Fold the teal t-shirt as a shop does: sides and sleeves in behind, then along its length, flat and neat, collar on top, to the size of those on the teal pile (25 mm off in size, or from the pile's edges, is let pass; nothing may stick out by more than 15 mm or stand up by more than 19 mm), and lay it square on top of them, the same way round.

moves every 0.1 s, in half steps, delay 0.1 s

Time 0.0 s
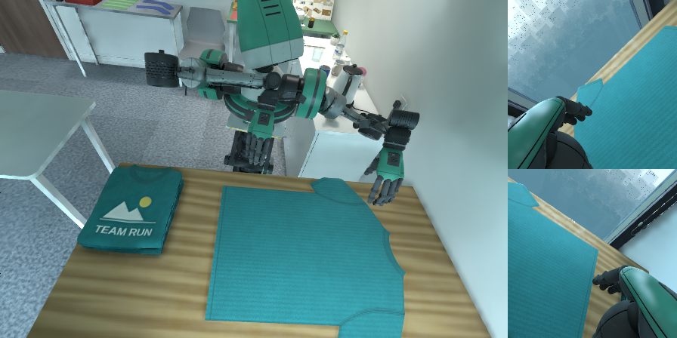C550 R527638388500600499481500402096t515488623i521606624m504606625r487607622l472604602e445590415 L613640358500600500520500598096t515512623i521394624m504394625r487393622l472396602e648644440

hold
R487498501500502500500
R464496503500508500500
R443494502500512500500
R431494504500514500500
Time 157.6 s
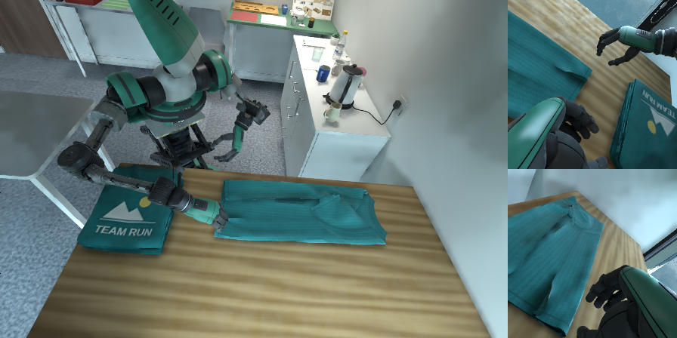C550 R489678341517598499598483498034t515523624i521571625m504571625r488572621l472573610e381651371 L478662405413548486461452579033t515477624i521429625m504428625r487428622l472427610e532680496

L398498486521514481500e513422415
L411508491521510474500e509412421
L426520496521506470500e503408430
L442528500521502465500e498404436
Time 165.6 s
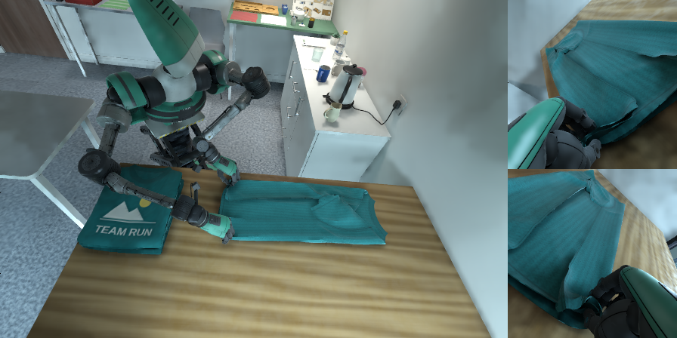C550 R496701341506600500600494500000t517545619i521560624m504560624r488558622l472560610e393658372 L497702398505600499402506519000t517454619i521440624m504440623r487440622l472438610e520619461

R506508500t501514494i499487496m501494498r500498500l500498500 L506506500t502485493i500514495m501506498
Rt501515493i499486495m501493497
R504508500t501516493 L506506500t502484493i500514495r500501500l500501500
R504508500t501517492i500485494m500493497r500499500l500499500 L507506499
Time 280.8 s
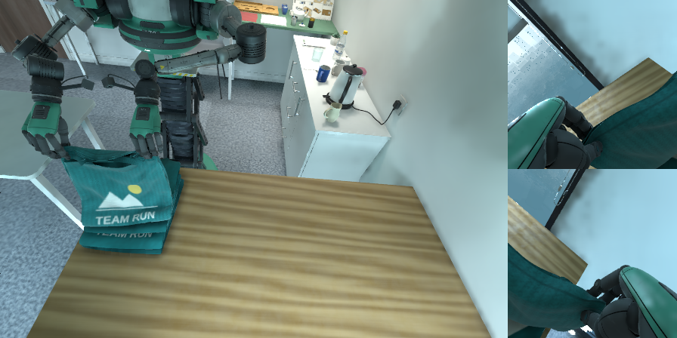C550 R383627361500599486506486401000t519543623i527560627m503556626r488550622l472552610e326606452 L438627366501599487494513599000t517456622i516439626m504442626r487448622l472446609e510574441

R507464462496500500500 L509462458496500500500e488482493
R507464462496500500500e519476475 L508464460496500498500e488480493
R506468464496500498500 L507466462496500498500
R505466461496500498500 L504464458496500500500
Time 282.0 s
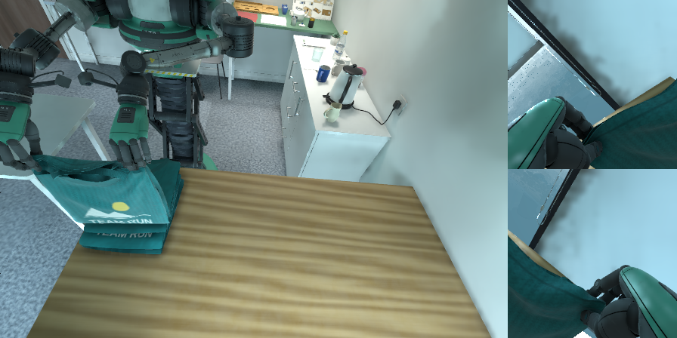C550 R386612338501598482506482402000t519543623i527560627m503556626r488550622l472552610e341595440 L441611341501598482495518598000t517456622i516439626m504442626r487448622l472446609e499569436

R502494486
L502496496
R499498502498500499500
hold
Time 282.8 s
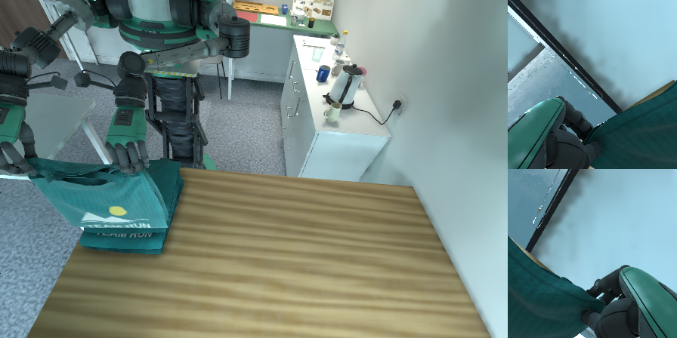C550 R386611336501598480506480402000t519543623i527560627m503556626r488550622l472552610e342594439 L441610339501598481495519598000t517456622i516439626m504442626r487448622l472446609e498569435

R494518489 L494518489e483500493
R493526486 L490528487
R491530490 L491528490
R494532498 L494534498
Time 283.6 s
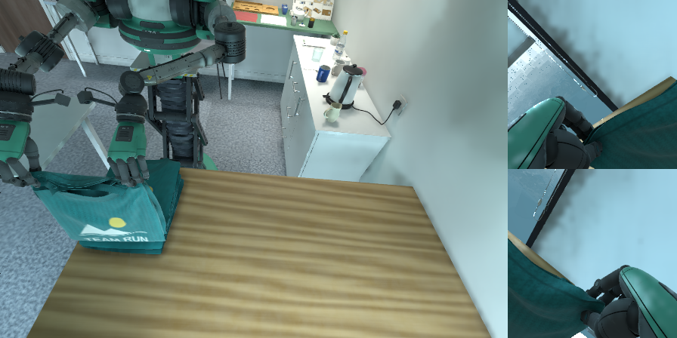C550 R384623335501598480506480402000t519543623i527560627m503556626r488550622l472552610e341599442 L439621338501598481495519598000t517456622i516439626m504442626r487448622l472446609e496574435

R497528533502500501500 L499532539
R499526540504500500500 L497528544504500500500
R497526544e469516522 L498528547e523502507
R496526546504500500500 L497526549504500500500
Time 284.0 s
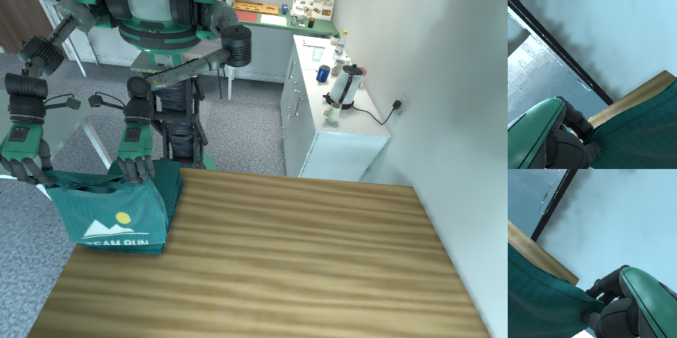C550 R384629342501598482505482402000t519543623i527560627m503556626r488550622l472552610e335604446 L439628346501598483495517598000t517456622i516439626m504442626r487448622l472446609e501576437

R498526547506498500500 L497528549504500500500
R498530547506498500500 L497532550506500500500
R499528545506500500500 L497532549506500500500
R500528543 L498532547506500500500
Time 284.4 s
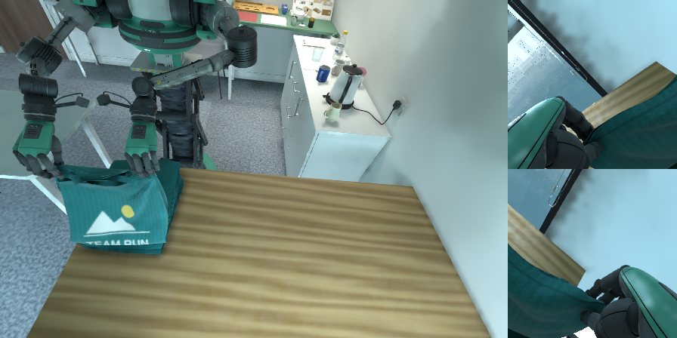C550 R383634351501599485506485401000t519543623i527560627m503556626r488550622l472552610e330608451 L438634356501599485495515599000t517456622i516439626m504442626r487448622l472446609e505578439

R500528543506500500500 L499530545506500500500
R498530542506500500500 L499530545506500500500e516506509
R498530542506500500500 L499532545506500500500e514506508
R499530540506500500500 L498532542506500500500e512506507
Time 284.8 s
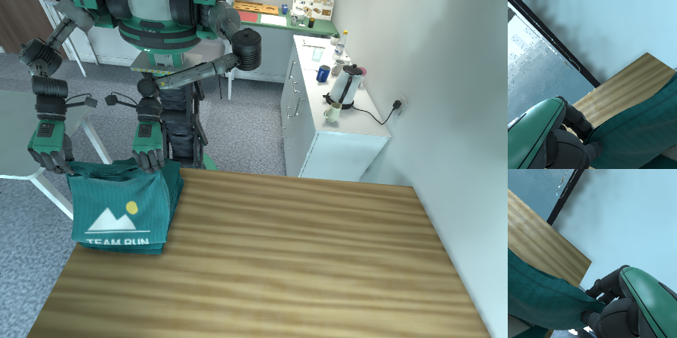C550 R383641360500599489506489401000t519543623i527560627m503556626r488550622l472552610e326611455 L438641366501599489495511599000t517456622i516439626m504442626r487448622l472446609e508579440

R499528539506500500500 L499532540506500500500
R499530534506500500500 L500530537506500500500
R499530534506500500500 L501530535506500500500
R500528532506500500500 L500530532506500500500
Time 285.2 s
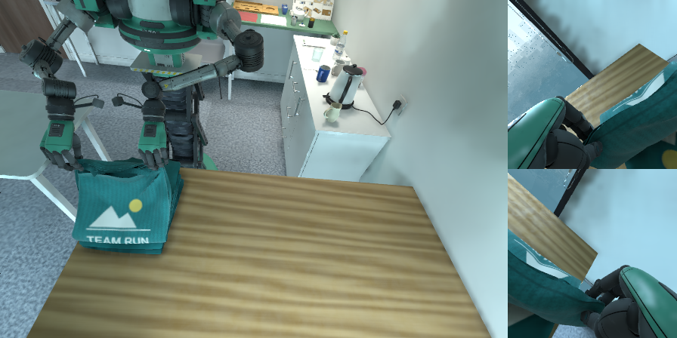C550 R383647368500600493506493400000t519543623i527560627m503556626r488550622l472552610e324613459 L438647374501600493495507600000t517456622i516439626m504442626r487448622l472446609e510582442

R500528530507500499500 L498528532506500500500
R498526525507500499500 L499528528506500500500
R499524523506498500500 L500526526506500500500
R500520522506498502500 L502522522506500500500
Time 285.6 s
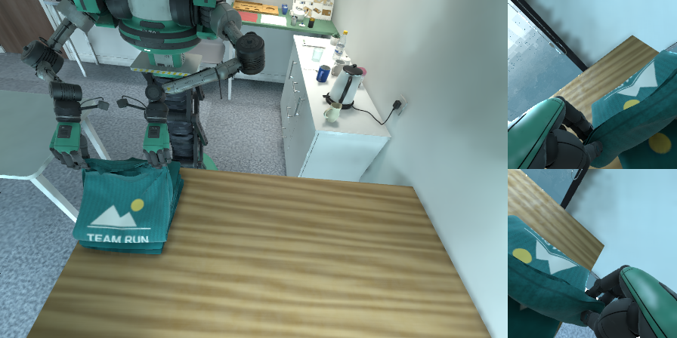C550 R382653374500600497506497400000t519543623i527560627m503556626r488550622l472552610e322615462 L437653380500600497495503600000t517456622i516440626m504442626r487448622l472446609e511584442

R501518518506500500500 L501518518
R500512511 L500510511503500499500
hold
L499498502
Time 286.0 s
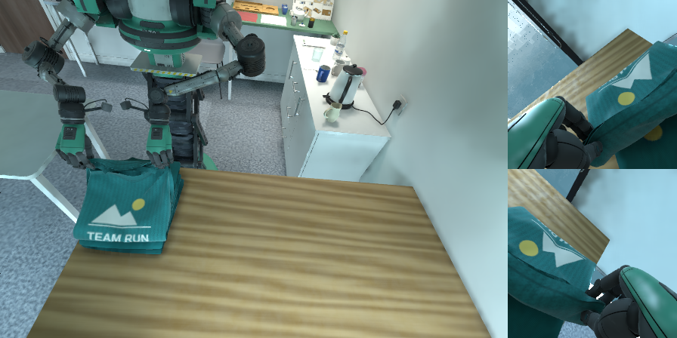C550 R383656377500600500506500400000t519543623i527560627m503556626r488550622l472552610e322616463 L438657383501600500495500600000t517456622i516440626m504442626r487448622l472446609e511586443

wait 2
L500500500
L500498500
R501494503 L499494502
R500488504 L500490504e503488499
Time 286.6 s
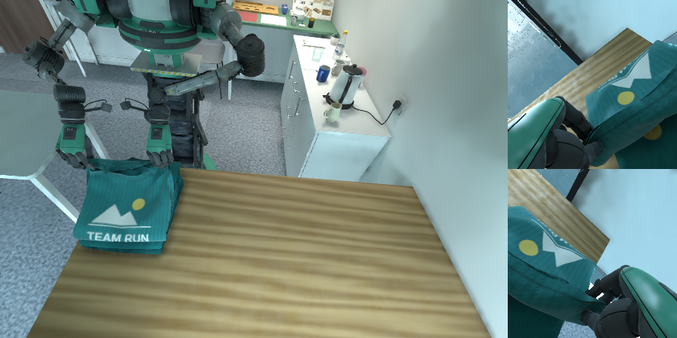C550 R383656377500600500506500400000t519543623i527560627m503556626r488550622l472552610e322616463 L438656383501600500495500600000t517456622i516440626m504442626r487448622l472446609e512585443

R500484506e492490499 L500486504
R499482508 L500482506
R499482508 L500480506
R501484509500500500500 L501482507
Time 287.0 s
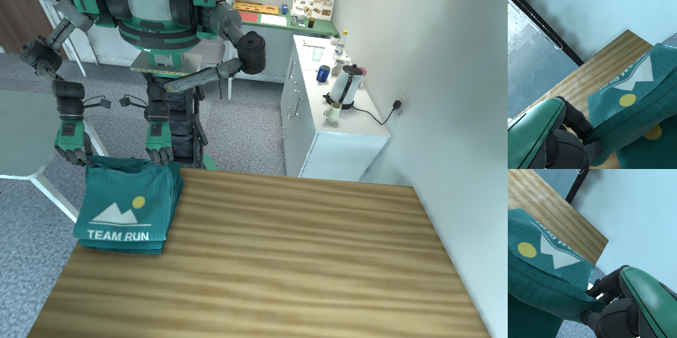C550 R382653378500600500506500400000t519543623i527560627m503556626r488550622l472552610e320614463 L437653384501600500495500600000t517456622i516440626m504442626r487448622l472446609e512583443

R501484507 L502484505
R500486504 L500486504
hold
R499496502
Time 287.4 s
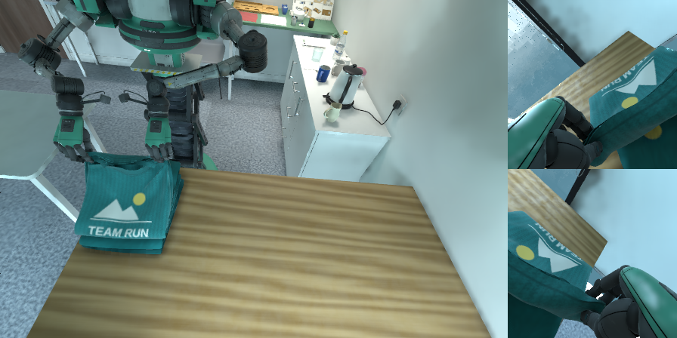C550 R383650379500600500506500400000t519543623i527560627m503556626r488550622l472552610e320614463 L438651385501600500495500600000t517456622i516440626m504442626r487448622l472446609e513582443

hold
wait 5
R500504504 L500504506
R500510511 L499510513
R499516517 L499516517
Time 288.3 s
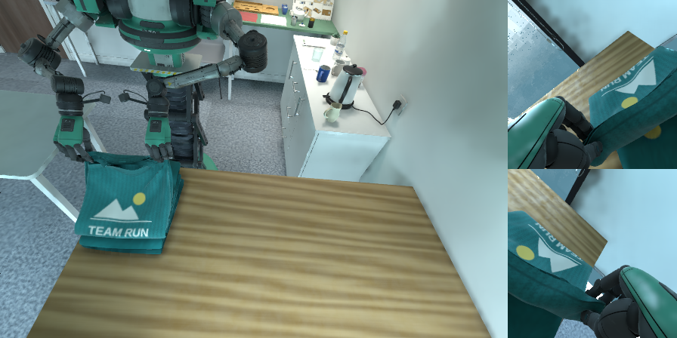C550 R383651380500600500506500400000t519543623i527560627m503556626r488550622l472552610e319614464 L437652386501600500495500600000t517456622i516440626m504442626r487448622l472446609e513583443

R499518519 L501520520
R499522519 L500522522
R501524520 L499524523
R500526522 L498526525
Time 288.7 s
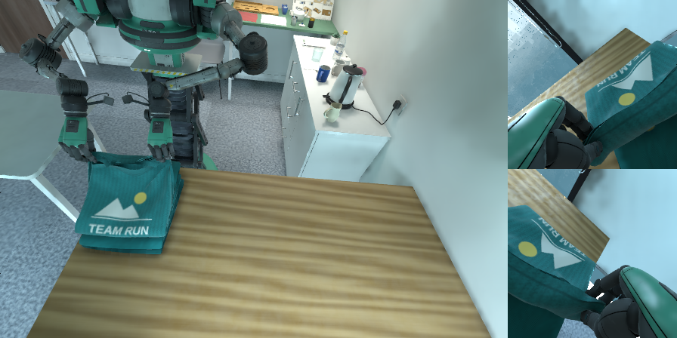C550 R382656384500600500506500400000t519543623i527560627m503556626r488550622l472552610e318615467 L437656390501600500495500600000t517456622i516440626m504442626r487448622l472446609e514585444

R500526522 L500528526
R499528523 L501528524
R499528523 L501530524
R499530523 L498530525502500501500
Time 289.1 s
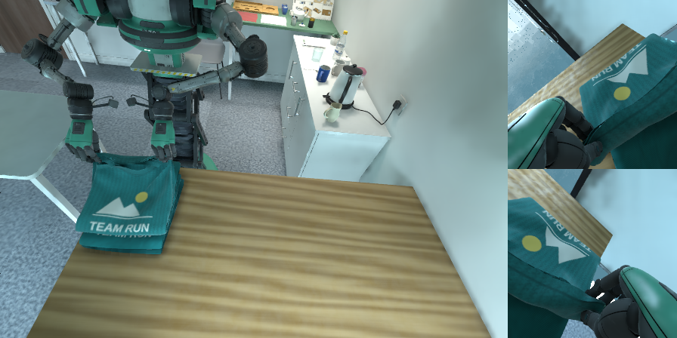C550 R382661388500600500506500400000t519543623i527560627m503556626r488550622l472552610e316617470 L437662395501600500495500600000t517456622i516440626m504442626r487448622l472446609e514588445

R500528522 L499528523e499510502
R501528520 L500528522e499510502
R499526517 L501526520e499510502
R499526517 L501526520e499510502
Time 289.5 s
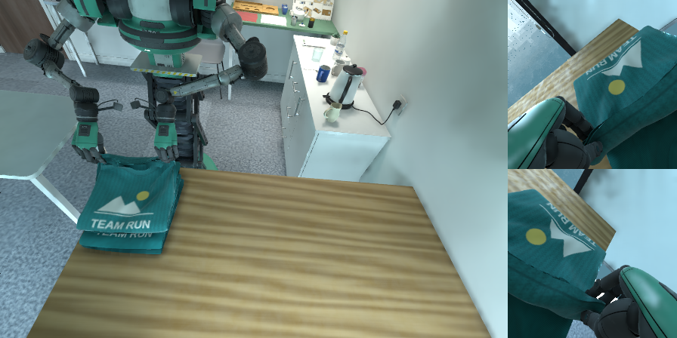C550 R382667392500600500506500400000t519543623i527560627m503556626r488550622l472552610e316618473 L437668399501600501495499600001t517456622i516440626m504442626r487448622l472446609e514591446

R499524517 L499522517
R500522515 L499520517
R501518513 L499516513
L501510507
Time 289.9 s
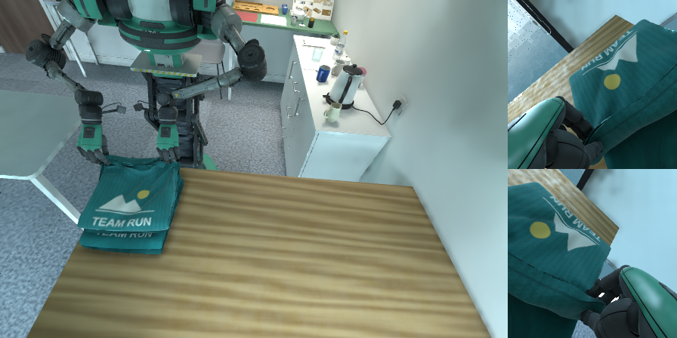C550 R382672395500600500506500400000t519543623i527560627m503556626r488550622l472552610e315620476 L437672402501600501495499600001t517456622i516440626m504442626r487448622l472446609e514593446

L501504503
hold
hold
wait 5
R500504504497500501500 L498502504497500501500
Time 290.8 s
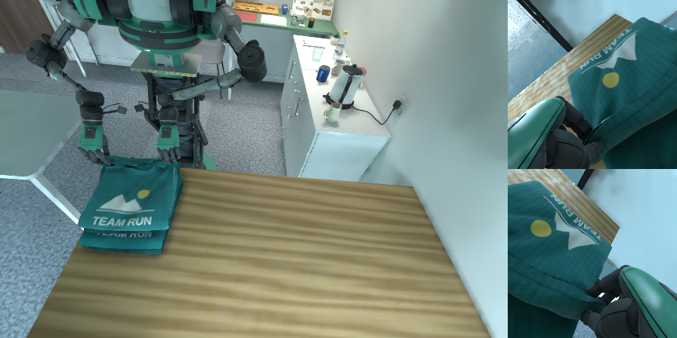C550 R382672395500600500506500400000t519543623i527560627m503556626r488550622l472552610e315620476 L437673403501600501495499600001t517456622i516440626m504442626r487448622l472446609e514593446

R499508508494500500500 L500506506496500500500
R498510510492500499500 L500510511494500500500
R497508512492498499500 L499510513492500499500
R498512514491500501500 L498512514489500500500
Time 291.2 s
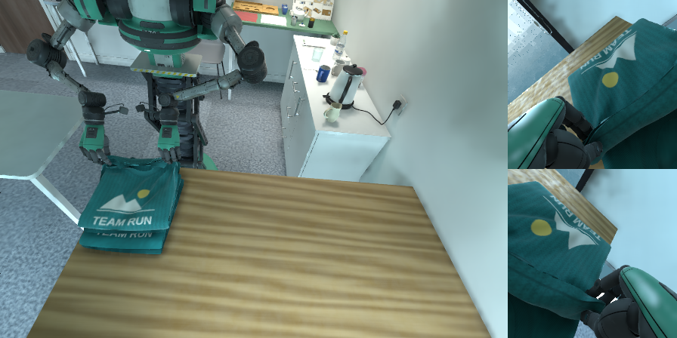C550 R382674397500600495506495400000t519543623i527560627m503556626r488550622l472552610e314620479 L437675404501600496495504600001t517456622i516440626m504442626r487448622l472446609e514595447

R498512514489500500500 L500512515489500500500
R500514515489500500500 L501512513489500500500
R500512515489500500500 L501512513489500500500
R500512515489500500500 L498514516487500499500
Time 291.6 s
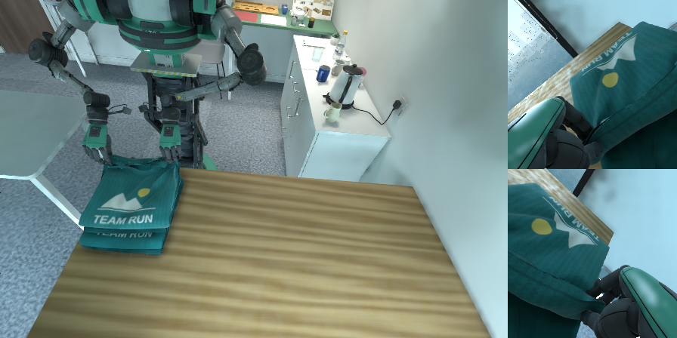C550 R382677399500599488506488401000t519543623i527560627m503556626r488550622l472552610e313621483 L437677406501599488495512599000t517456622i516439626m504442626r487448622l472446609e513598448

R498512514487500499500 L498512516487500499500
R498512514487498499500 L498510514487500499500
R500510515487498499500 L501510513489500500500
R501508513490500498500e494498515 L499508513489500500500e494508500
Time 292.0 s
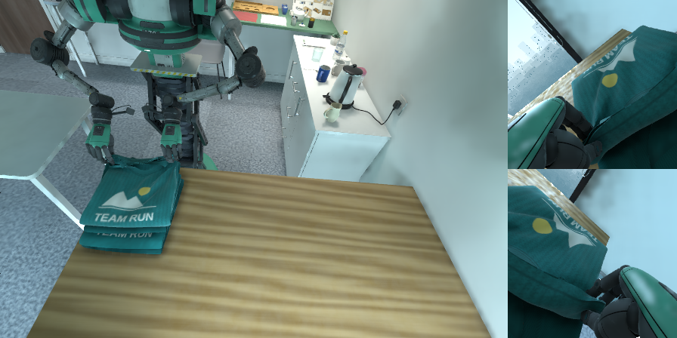C550 R382679402501598479506479402000t519543623i527560627m503556626r488550622l472552610e312622487 L437680409501598480495520598000t517456622i516439626m504442626r487448622l472446609e513601449

R499508513490500498500 L500506511489500500500i504523491
R499506508492500499500 L499504508492500499500
R501506509494500500500 L499506508494500500500
R500502504496500500500 Lt501470484l500501500
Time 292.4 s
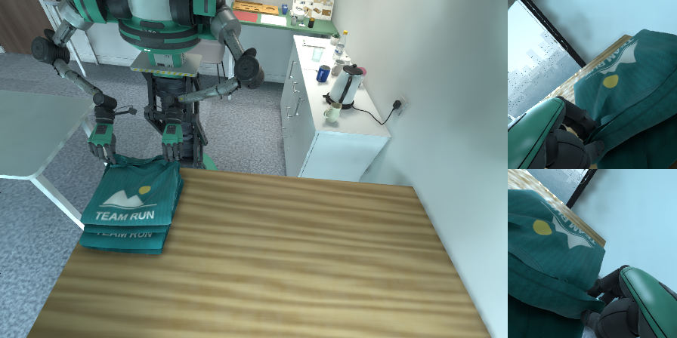C550 R381680403502596473506473404000t519543623i527560627m503556626r488550622l472552610e311622489 L437681411502596474495526596001t519457623i526441626m504441626r487448622l472446609e511603449

L501502503
Lm500513494r500501500
hold
Lm501513494
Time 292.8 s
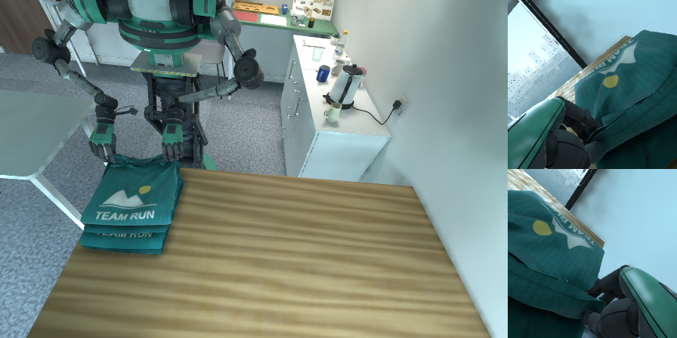C550 R381680404501596472506472404000t519543623i527560627m503556626r488550622l472552610e311622490 L437681411502596473495527596001t519457623i526441626m503441626r487449622l472447609e511603449

hold
hold
hold
R501500503502500501500t500526487i493479491m501492496r500501500l500501500 L501498503502500501500t499476488i494519493m500511495r500499500l500499500
R501498503504500500500t498508496i494489495m501499498r500507500l500506500 Lt497493496i495510496m500504497r500494500l500494500
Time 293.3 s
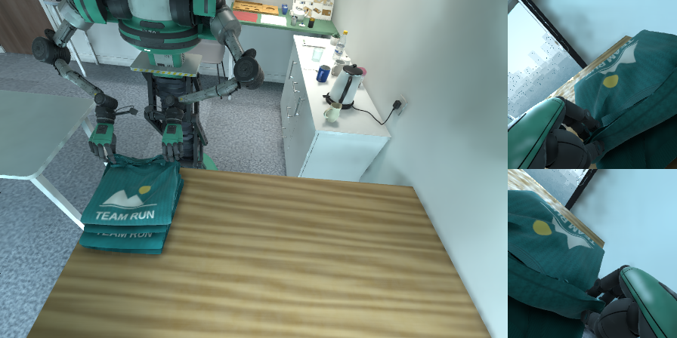C550 R381681404501596473506473404000t518543623i526561627m503556626r488550622l472552610e311622490 L437681411502596473495527596001t520457623i526441626m504441627r487449622l472447609e512603449

R500498504t497496501i496495498m501500500l499507500 L500498504504500500500t496505501i496504499m500502499r500493500l499493500
R498498504504500502500t498487501i498501498m501507500r500509499l500511500 L500500504t496514501i496496499m500495499r501491499l500488500
R498500506504500502500t498491501i498497498m501503500r500504500l500504500 L500500504504500500500t496508501i497499499m500499499r500496500l501496500
R500498506504500500500t499489500i498502498m501508500r500508500l500507500 L500498506t497512500i497493499m500494499r500492500l501493500
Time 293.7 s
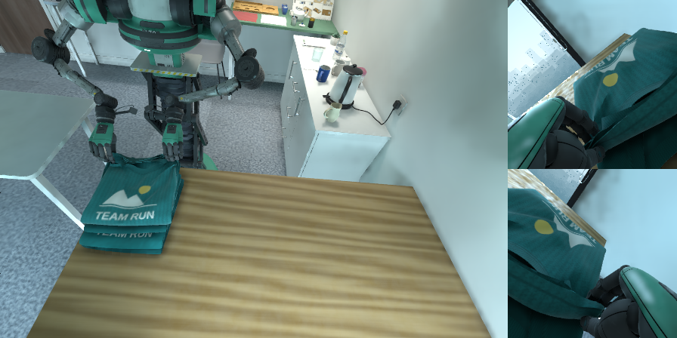C550 R381680405501597476506476403014t515533624i521562626m504560625r488559621l472562610e311622489 L437681412502597476495524597013t515467624i521439625m504439625r488441621l472437609e512603449

R500498506t500495500i499500499m500502500r500504501l501502500 L500498506504500502500t499503500i499498500m500499500r500496501l501498500
R500498506503500499500t500490499i500507499m500507500r500508500l501508500 L500498506504500500500t500506500i500493500m500494500r500492500l500493500
R499498508504500502500t500497500i500505500m499502500r500504500l501504500 L500498506t501501500i501497500m500497500r500496500l500497500
R499498508504500502500i501506501m500505500r500505500l500506500 L500498506503500499500t501503500i501495500m500495500r500495500l500495500
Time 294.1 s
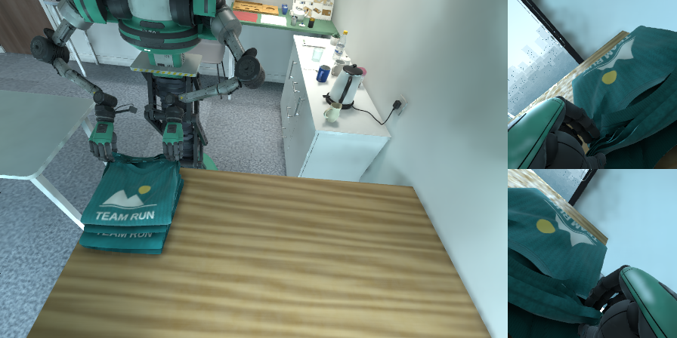C550 R381680406501598478506478403027t514524624i520566624m504566625r487566621l473568610e310621490 L437681413502598478495522597024t514473624i520434625m504434625r487433621l473432609e512603449

R499500508504500500500t501501500r500503500 L501500509504500502500i501498500r500498500
R499500513506500500500 L500500511506500500500t500502500i500498500r500498500
R500498515506500500500r500502500l500502500 L499498513506500500500m500499500
R499498517506500500500m500501500 L499498513506500500500r500499500l500499500
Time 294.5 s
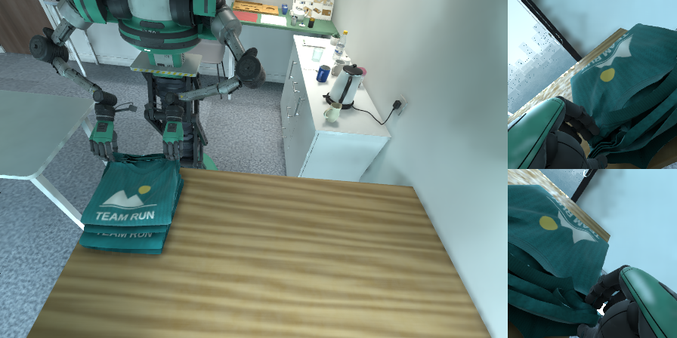C550 R381680409501598481506481402029t515525624i521569625m504569625r487569621l473571610e309620490 L437681415501598482495518598029t515475624i521431625m504431625r487431622l473429609e513602450

R499500519506500500500 L500498515506500500500t500501500
R498500521506500500500 L499500517506500500500
R499498523506500500500t500499500i500501500 L499498517506500500500i500499500m500499500r500499500
R498498525506500500500 L499498517506500500500e499496497
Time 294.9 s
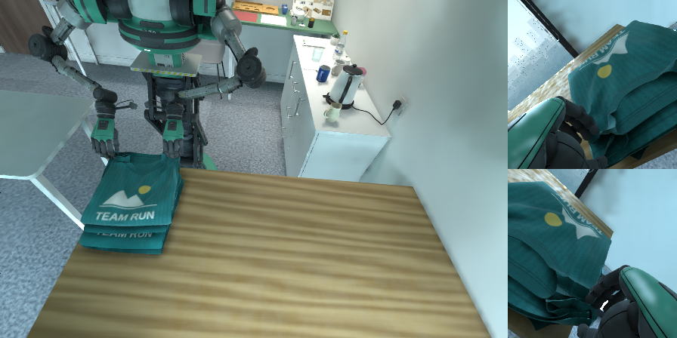C550 R381680413501599486506486401029t515525624i521569625m504569625r487570622l473572610e308619491 L437681419501599486495514599030t515476624i521431625m504431625r487430622l473428609e514602450

R499498523506500500500r500501500 L498498516506500500500t500501500l500499500
R500500522506500500500 L498500516506500500500
R499500519506500500500t500499500m500501500l500501500 L498498514506500500500i500499500
R498498514506500500500 L501498513506500500500
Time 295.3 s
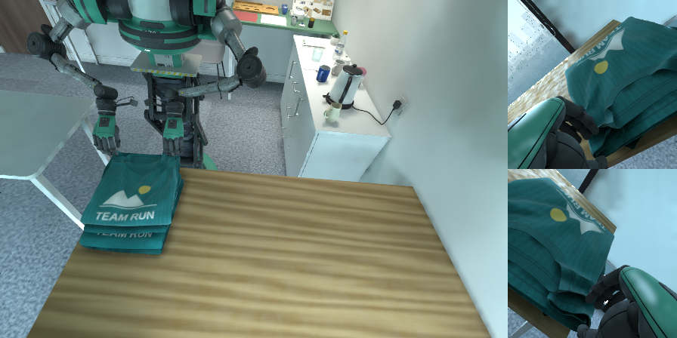C550 R381680418500600490506490401031t515524624i521570625m504570625r487571622l473572610e307618492 L436681422501600491495509599031t515476624i521430625m504430625r487429622l473428609e514602450

R499496513506500500500t500498501i500501500r500501500 L501496509506500500500t500501500m500499500r500499500l500499500
R499494508508500501500m500501500 L501494507506500500500
R499488508508500501500i500502500m500501500r500501500l500501500 L500488504509500499500t500502500i500499500m500498500r500498500l500498500
R500480504509500499500 L500480504509500499500r500499500l500499500
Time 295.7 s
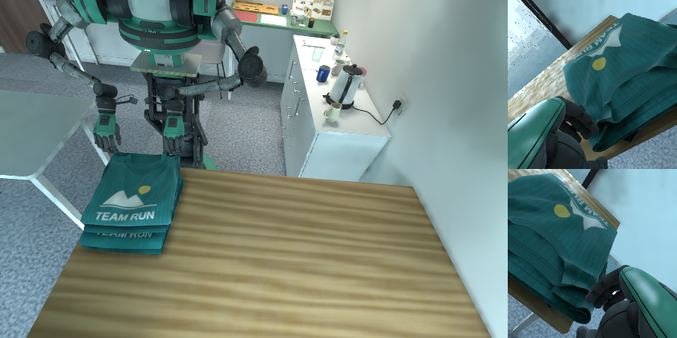C550 R380679420500600495506495400034t515522625i521571626m504571625r487572622l473573610e306618492 L437680424501600496495504600033t515477624i521429625m504429625r487428622l472427609e515601450

R498472504509500499500t500499500m500501500r500501500l500502500 L501472503508500501500i500498500r500499500l500499500
R499468502511500500500m500501500 L503470503508500501500l500499500
R501468503510500502500i500501500m500501500r500501500e496488483 L502468501511500500500t500501500m500499500r500499500
R501470498508500501500e497488481 L503470499509500499500
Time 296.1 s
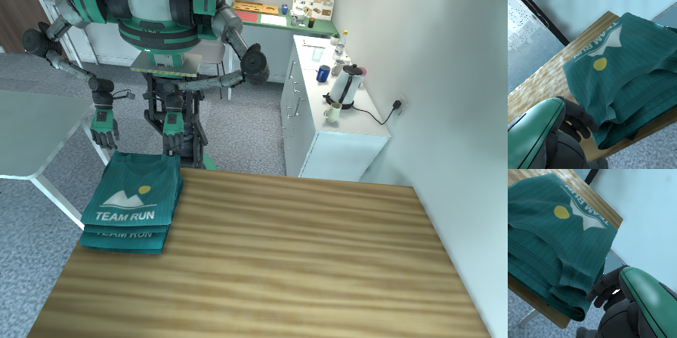C550 R380673421500600502506502400036t515522625i521572626m504572625r487573622l472575610e305615489 L437674425500600502495498600035t515478624i521428625m504428625r487427622l472425609e517597450

R500474496508500501500m500501500r500501500 L502472494509498499500l500499500
R499474491509500499500 L501474492508500501500e506478496
R501472487509500499500 L502474490508500501500
R501472483508500501500 L503474486508500501500
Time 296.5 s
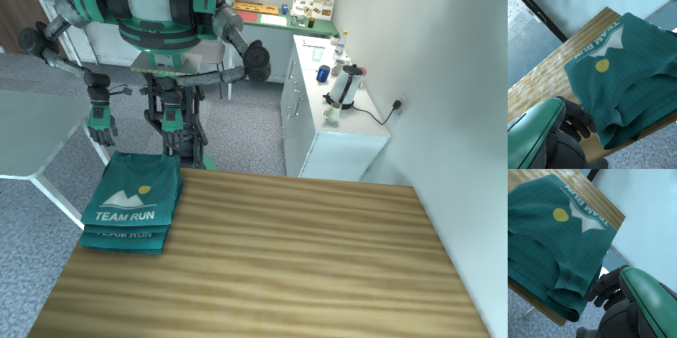C550 R380668420500600508506508400037t515521625i521573626m504573625r487573622l472575610e305614486 L437668424500600508495492600036t515479624i521427625m504427625r487427622l472425609e518593450

R499474480508500501500t500499500l500501500 L503474482509500499500t500501500i500499500r500499500
R501474477508500501500 L503474477509500499500
R501474472508500501500 L504476476508500501500
R500474468508500501500 L504476474508500501500
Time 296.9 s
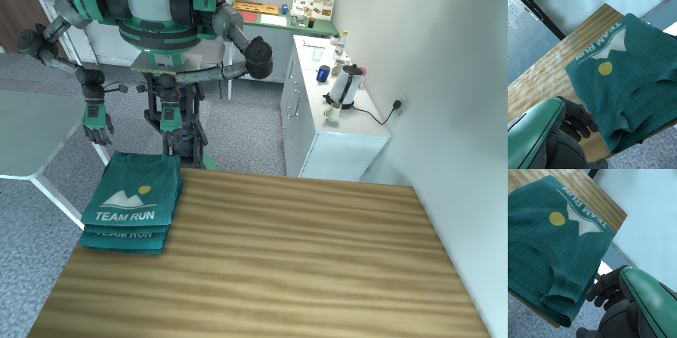C550 R380662415499599514506514401037t515521625i521573626m504573625r487573622l472575610e308614481 L438663420499599514495486599038t514479624i521427625m504427625r487426622l472425609e519590450

R502474468507500499500 L504476474506500500500
R499484480504500500500 L501484483504500500500
R500494494
L500498500
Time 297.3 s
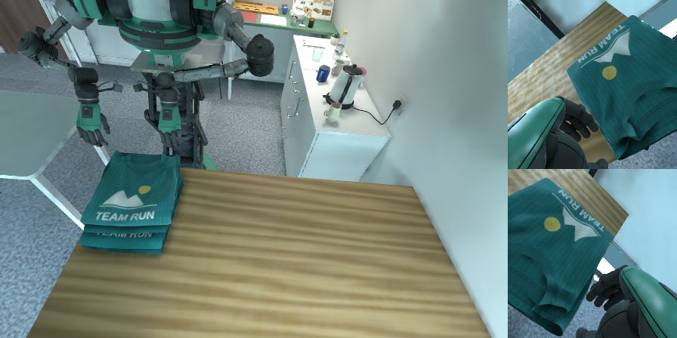C550 R380659411499599517506517402037t515521625i521573626m504573625r487573622l472576610e309614477 L438660416499598518495482598038t514479624i521427625m504427625r487426622l472425609e520588449

hold
R498500499 Lt501502500i500499500m500498500r500499500l500498500
R493500495 L497500501498500499500
R489500489499500497500 L493502501494502500500t500503500i500498500m500497500r500497500l500497500
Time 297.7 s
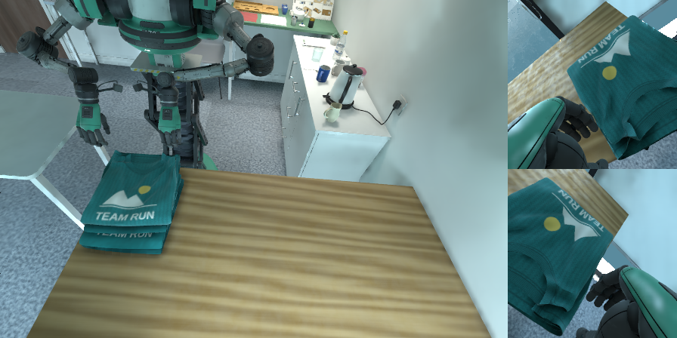C550 R380659411499599517506517402037t515521625i521573626m504573625r487573622l472576610e309614477 L438660417499599517495483598040t515481624i521426625m504426625r487425622l472423609e520588449

R486500486497498497500 L490502503491504501500i500498500r500498500
R485500485497496497500 L490502504491504501500t500503500i500497500m500497500r500497500l500497500
R483500484497496497500 L490500504491504501500
R482500482498496495500 L490502504491504501500t500503500i500497500m500497500r500497500l500498500
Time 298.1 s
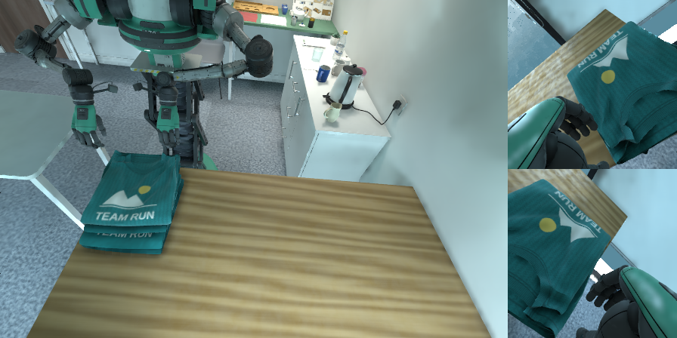C550 R377659408501599515509515402037t515521625i521573626m504573625r487573622l472576610e308612479 L436660417499599511497489599046t515483624i521423625m504423625r487422622l472420609e519589449

R481500479498496495500 L490502504491504501500t500503500i500497500m500497500r500497500l500497500
R481500479497496497500 L490504504489504500500
R479502478495496496500 L488504504488504502500t500503500i500497500m500497500r500497500l500496500e492502494
R479502478496496494500 L488504504487504501500l500498500
